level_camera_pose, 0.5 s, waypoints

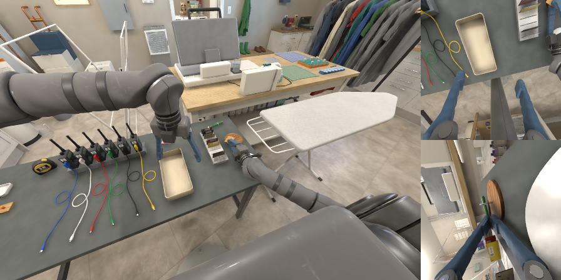R 117 599 559, -30 26 92, 8 96 -25, 0. L -109 395 300, 0 100 0, 100 0 -6, 124. Camera 628, 0 72 69, 100 0 0
R529650390470526592508596475000 L473599325500600500600500494124

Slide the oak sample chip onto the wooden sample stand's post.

R529650390470526592508596475015
